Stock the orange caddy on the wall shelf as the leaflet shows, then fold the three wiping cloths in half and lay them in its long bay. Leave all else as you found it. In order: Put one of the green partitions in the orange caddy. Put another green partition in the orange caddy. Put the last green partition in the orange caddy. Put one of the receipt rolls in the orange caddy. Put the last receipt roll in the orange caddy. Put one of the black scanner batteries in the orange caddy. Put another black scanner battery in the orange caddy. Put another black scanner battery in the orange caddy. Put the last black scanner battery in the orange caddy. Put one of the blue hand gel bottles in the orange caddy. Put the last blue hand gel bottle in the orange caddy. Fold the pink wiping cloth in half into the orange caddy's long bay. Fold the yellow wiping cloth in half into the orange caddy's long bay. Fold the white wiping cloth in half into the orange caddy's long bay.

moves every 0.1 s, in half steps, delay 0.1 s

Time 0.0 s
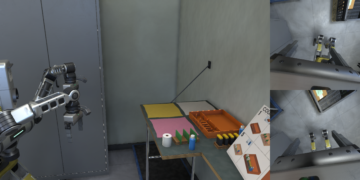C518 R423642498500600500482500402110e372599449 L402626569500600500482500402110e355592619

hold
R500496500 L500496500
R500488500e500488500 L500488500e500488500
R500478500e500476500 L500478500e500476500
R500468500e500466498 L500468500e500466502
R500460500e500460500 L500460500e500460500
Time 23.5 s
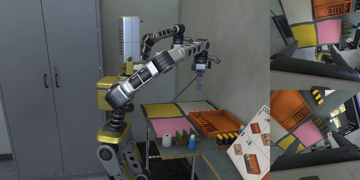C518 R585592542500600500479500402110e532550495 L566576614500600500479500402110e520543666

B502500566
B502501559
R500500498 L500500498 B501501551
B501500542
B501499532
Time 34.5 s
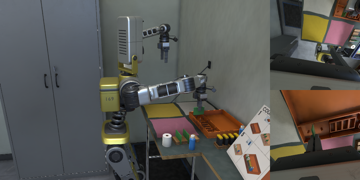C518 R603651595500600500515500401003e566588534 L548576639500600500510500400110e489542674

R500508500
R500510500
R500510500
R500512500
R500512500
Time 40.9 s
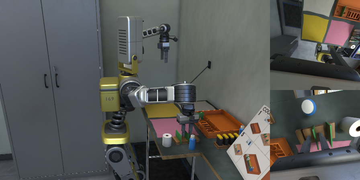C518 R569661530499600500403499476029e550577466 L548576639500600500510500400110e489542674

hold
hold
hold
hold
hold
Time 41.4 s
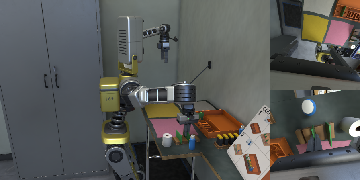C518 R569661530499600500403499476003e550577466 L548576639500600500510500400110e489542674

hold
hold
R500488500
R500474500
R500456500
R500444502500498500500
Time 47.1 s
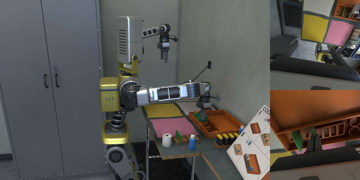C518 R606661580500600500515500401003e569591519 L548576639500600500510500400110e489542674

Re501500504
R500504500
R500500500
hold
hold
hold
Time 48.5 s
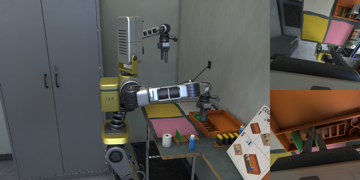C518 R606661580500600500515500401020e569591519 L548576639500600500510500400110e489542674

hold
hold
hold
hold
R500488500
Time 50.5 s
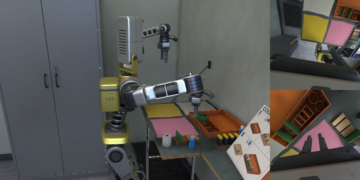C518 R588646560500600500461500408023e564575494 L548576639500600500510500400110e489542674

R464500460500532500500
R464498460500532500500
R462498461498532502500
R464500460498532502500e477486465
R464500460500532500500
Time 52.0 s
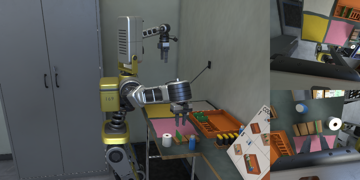C518 R559646529500600500404500473029e543573461 L548576639500600500510500400110e489542674

R496528497
R498518500
R500506500
hold
hold
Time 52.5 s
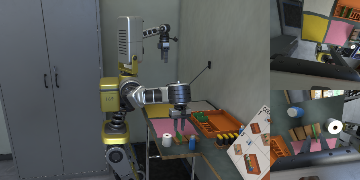C518 R558652527500600500403500476029e543575460 L548576639500600500510500400110e489542674

R500516500
R500534500500502500500
R502542498
R500538498
R500522500
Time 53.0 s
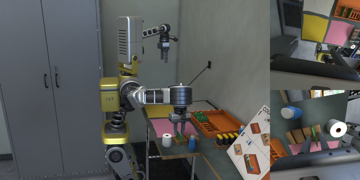C518 R558659527500600500403500477029e545578461 L548576639500600500510500400110e489542674

hold
hold
R498500500500500500471
hold
R500500500
hold
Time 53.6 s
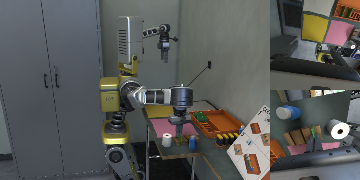C518 R558661527500600500403500477003e546579461 L548576639500600500510500400110e489542674

hold
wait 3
R500488500
R500474500
R500456500
R502444500500498500500
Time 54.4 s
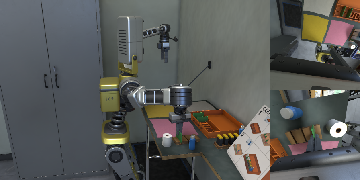C518 R558657527500600500403500477003e545578461 L548576639500600500510500400110e489542674

R504432501500496500500
R511426507498490500500
R524448513498480500500
R537478517500472502500
R541494519500468502500
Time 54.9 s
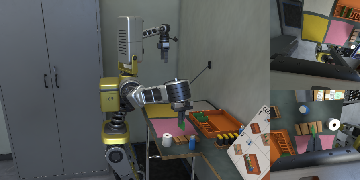C518 R562641529500600500406500466003e542572461 L548576639500600500510500400110e489542674

R541498521500466500500
R541500521500466498500
R541502521500466498500
R541502519500466500500
R541500519500466500500
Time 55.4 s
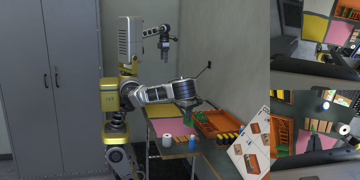C518 R573641535500600499421499438003e549572467 L548576639500600500510500400110e489542674

R541500519502466500500e518496526
R541500521500466500500e520498528
R541500521500466498500e520504528
R541500521500468498500
R541500519500468500500
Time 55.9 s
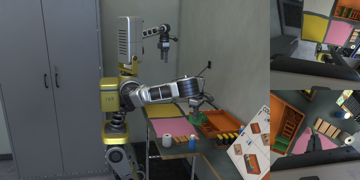C518 R584641540500600500445500417003e554573475 L548576639500600500510500400110e489542674

R539500519500466500500
R539500519500466500500
R541500521500466500500
R541500521500466500500
R541500519500466500500
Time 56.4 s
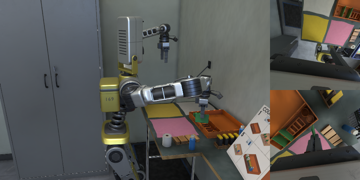C518 R595641546499600500473499404003e560575483 L548576639500600500510500400110e489543674

R541500519502466498500
R541502521500466498500
R541504521500466500500
R539510519500468500500
R530526514500476500500
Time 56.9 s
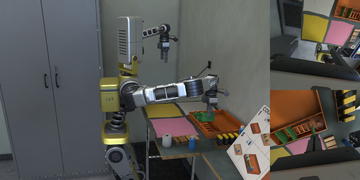C518 R606642551499600500505500400003e564579492 L548576639500600500510500400110e489543674

R517542508500486498500
R508542503500492498500e505514507
R502532502
R500516500
hold
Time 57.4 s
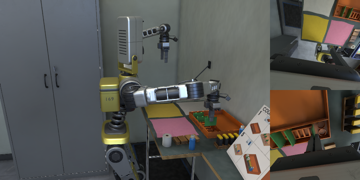C518 R609651553500600499515499401003e566583496 L548576639500600500510500400110e489542674

hold
hold
R500502502
R500506502
R500510502
R500512500
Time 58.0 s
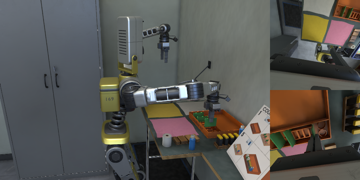C518 R609652553500600500515500401003e567584496 L548576639500600500510500400110e489543674

R500512500
R498510500
R500510500
R500514500
R500500500500500500500
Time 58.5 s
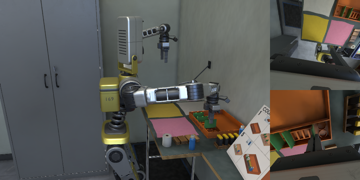C518 R609654553501600499515499401003e567585496 L548576639500600500510500400110e489542674

R500500500500500502500
hold
hold
hold
hold
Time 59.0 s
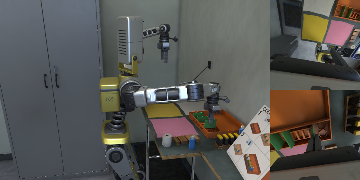C518 R609654553500600500515500401003e567585496 L548576639500600500510500400110e489543674

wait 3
R500498498
hold
hold
R500502500
R500506500
R500510500
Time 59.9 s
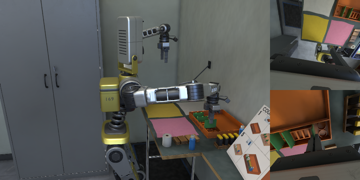C518 R609654553500600500515500401003e567585496 L548576639500600500510500400110e489542674

R500510500
R500510500
R500510500
R500510500
R500508500
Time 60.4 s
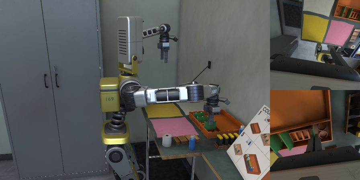C518 R609657553500600500515500401003e567586496 L548576639500600500510500400110e489542674

R500508500
R500510500
R500510500
R500510500
R500510500
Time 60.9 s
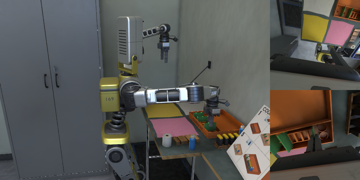C518 R609659553500600500515500401003e567588496 L548576639500600500510500400110e489542674

R500510500
R500510500
R500508500
R500504500
R500504500
hold
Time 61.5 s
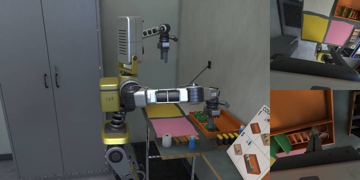C518 R609661553500600500515500401003e567589497 L548576639500600500510500400110e489542674

hold
R500500500
hold
hold
hold
R500500500500500500517
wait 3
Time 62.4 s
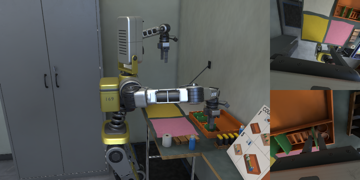C518 R609661553500600500515500401020e567589497 L548576639500600500510500400110e489543674

hold
hold
hold
hold
R500498500
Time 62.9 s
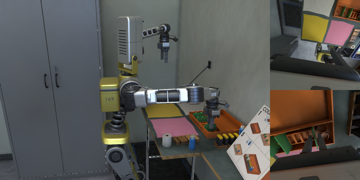C518 R609661553500600500515500401020e567589497 L548576639500600500510500400110e489542674

R500490500
R500478500
R500460500
R498446498500500500503
R485438492500504502500
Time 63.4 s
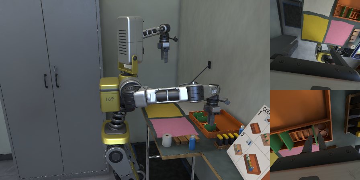C518 R609655553500600500515500401020e567587496 L548576639500600500510500400110e489542674

R466440484501508506508
R442460473501512508500
R425484466501516510507
R418496461502520512500e471488437
R416498461502520512507e467488438
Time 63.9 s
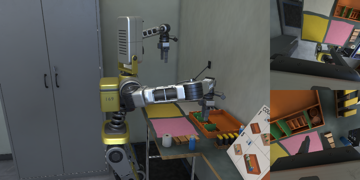C518 R596644546494600501505501400037e563580486 L548576639500600500510500400110e489543674

R416498461502518512500
R416498461502518514507
R416498461502520514500
R416496463502520512507
R418496463502518512500
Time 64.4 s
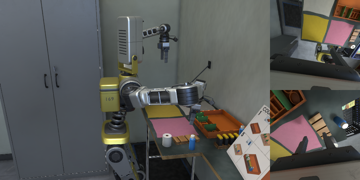C518 R573643536484599505486502401058e553579469 L548576639500600500510500400110e489542674

R418496463500518512506e453506448
R416496463500518512500e446504447
R416498463502518512507e443512449
R418504463502518512500e439520450
R425514466502516512500
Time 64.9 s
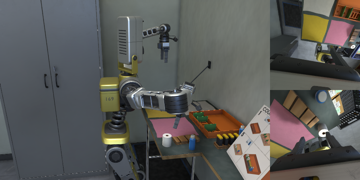C518 R551642525475596509469501405071e539582455 L548576639500600500510500400110e489542674

R448530477501510508500
R472546490501506504500
R488544498
R496532499
R498518498
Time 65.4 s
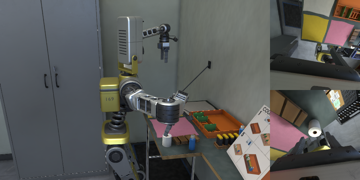C518 R540651521471595512462500407071e530588448 L548576639500600500510500400110e489543674

hold
hold
hold
R500512500500500500497
R500524500
R502530500500498500497
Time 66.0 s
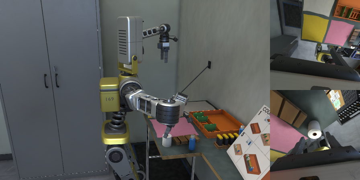C518 R540654521471595512462500407069e530590448 L548576639500600500510500400110e489543674

R502528500
R500516500
hold
R500500500
hold
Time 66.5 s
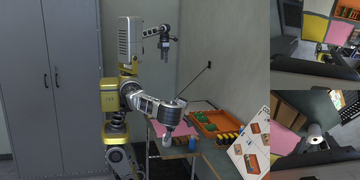C518 R540659521471595512463500407066e532591448 L548576639500600500510500400110e489543674

R500500500500502500495
hold
R500500500500500500495
hold
R500500500500500500495
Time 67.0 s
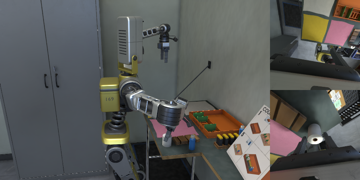C518 R540659521471595512462500407057e531591448 L548576639500600500510500400110e489543674

hold
R500500500500500500495
hold
R500500500500500500495
hold
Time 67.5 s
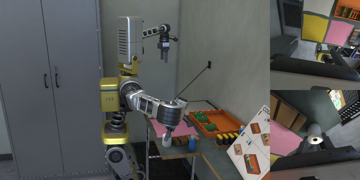C518 R540659521471595512462500407047e532591448 L548576639500600500510500400110e489543674

R500500500500500500495
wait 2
R500488500
R500474500
R500456500e494480501
R500444502
R505430507500502500500
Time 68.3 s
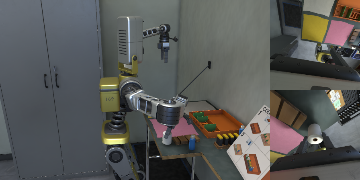C518 R540654521472595512462500407047e531589448 L548576639500600500510500400110e489543674

R515426518500506500500
R530444540500514500500
R544466561500522502500
R554486571500526502500e564468554
R554496573500526500500e560470557
